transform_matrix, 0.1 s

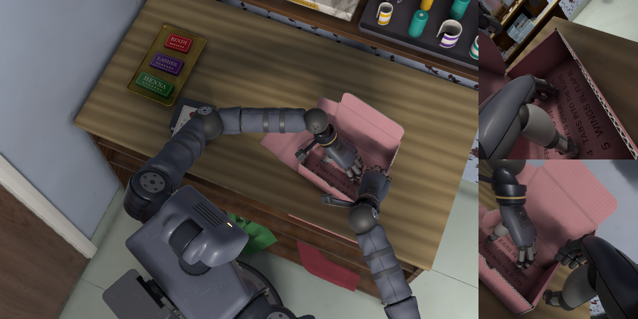R 550 -98 146, 22 9 -97, 87 43 24, 53, tips 15 13 124, 21 82 125, 4 80 125, -12 81 121, -28 83 110. L 577 17 16, 1 -2 -100, -20 98 -2, 93, tips 15 7 125, 21 -99 125, 4 -103 125, -12 -100 121, -28 -100 105. Base. Camera -53 -334 1749, 23 31 -92, 74 -67 -4
right matrix: -0.436 0.872 0.221 0.550 0.900 0.428 0.089 -0.098 -0.017 0.238 -0.971 0.146; gripper: 0.053; thumb: 0.015 0.013 0.124; index: 0.021 0.082 0.125; middle: 0.004 0.080 0.125; ring: -0.012 0.081 0.121; little: -0.028 0.083 0.110
left matrix: -0.980 -0.201 0.014 0.577 -0.201 0.979 -0.019 0.017 -0.010 -0.022 -1.000 0.016; gripper: 0.093; thumb: 0.015 0.007 0.125; index: 0.021 -0.099 0.125; middle: 0.004 -0.103 0.125; ring: -0.012 -0.100 0.121; little: -0.028 -0.100 0.105
base: 0.000 0.000 0.000

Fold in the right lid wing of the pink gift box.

right matrix: -0.623 0.771 0.130 0.524 0.781 0.624 0.042 -0.104 -0.049 0.127 -0.991 0.143; gripper: 0.052; index: 0.021 0.081 0.125; middle: 0.004 0.081 0.125
left matrix: -0.981 -0.191 -0.003 0.574 -0.191 0.981 -0.003 0.019 0.004 -0.002 -1.000 0.019; gripper: 0.079; thumb: 0.014 -0.004 0.126; index: 0.021 -0.102 0.125; middle: 0.007 -0.094 0.127; ring: -0.012 -0.103 0.121; little: -0.028 -0.102 0.104
base: 0.000 0.000 0.001
